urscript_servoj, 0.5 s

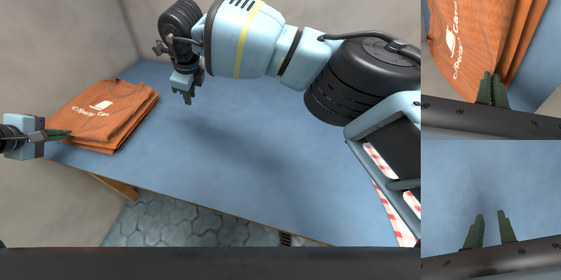R joints 132 -3 -89 61 -95 85 -9, 621 68 928, 27 6 -96, 93 -29 24, 24. L joints 128 95 -102 119 64 -43 -66, 519 474 860, 71 -4 -70, -69 18 -70, 4. Torso joints 314. Base. Head 0 52. Camera 219 0 1207, 62 0 -78, 0 -100 0
servoj([2.3067, -0.0445, -1.5568, 1.0718, -1.6523, 1.4813, -0.1566]) # right
rq_move(199) # right
servoj([2.2409, 1.6508, -1.7871, 2.0855, 1.1095, -0.7502, -1.1436]) # left
rq_move(246) # left
set_torso([0.314])
set_base([0.000, 0.000, 0.0000])
set_head([-0.0014, 0.9020])

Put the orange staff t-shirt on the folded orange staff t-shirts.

servoj([2.2375, 1.6664, -1.7807, 2.1269, 1.0822, -0.7777, -1.1002]) # left
rq_move(242) # left
set_head([-0.0034, 0.9001])
